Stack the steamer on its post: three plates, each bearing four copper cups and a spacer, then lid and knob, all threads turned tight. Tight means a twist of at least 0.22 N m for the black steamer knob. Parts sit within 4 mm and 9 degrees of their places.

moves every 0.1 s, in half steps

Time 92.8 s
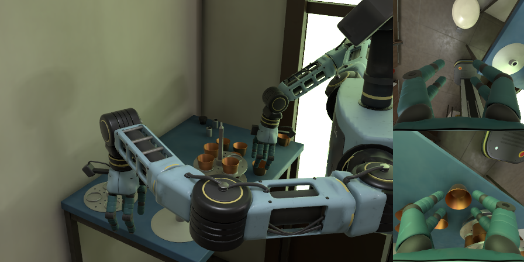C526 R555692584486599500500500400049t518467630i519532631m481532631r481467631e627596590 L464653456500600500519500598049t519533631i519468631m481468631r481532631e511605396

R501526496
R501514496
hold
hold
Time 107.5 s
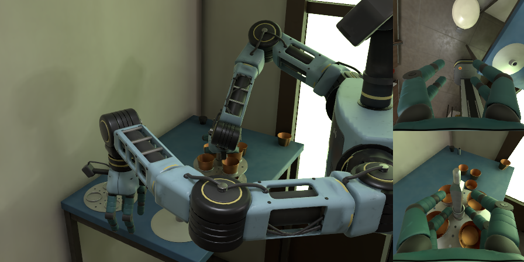C526 R520665562500557582600500501046t519469631i519531631m481521632r481479632e551585569 L464653456500600500519500598049t519533631i519468631m481468631r481532631e512605396

R498460443t500497500i500504500m500514499r500485499
R482444421500494500500i500501500m500510499r500490499
R459440414500488500500t500502500i500499500m500504499r500496499
R424454435500476500500r500500499
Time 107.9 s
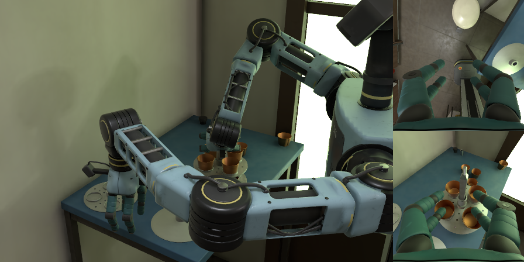C526 R517657551497557582600499504050t519467631i519534631m481533631r481467631e548583563 L464653456500600500519500598049t519533631i519468631m481468631r481532631e512605396

R392472463500466500500i500499500e479488458
R369490490499458502500e484496470
R359500503499454502500e486502477
R358510507499450502500e484514483
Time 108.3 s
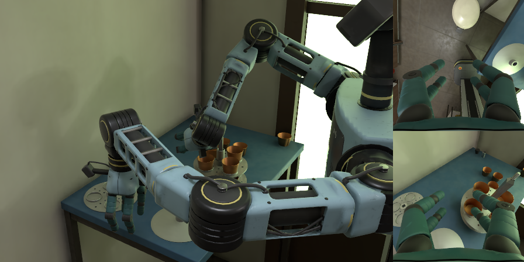C526 R497656548480558579597499525049t519468631i519533631m481533631r481467631e545582557 L464653456500600500519500598049t519533631i519468631m481468631r481532631e512605396

R358522507499450502500e482538497
R362538506501448502500e479560506
R366552507501450502500e480574511
R370564509501450502500
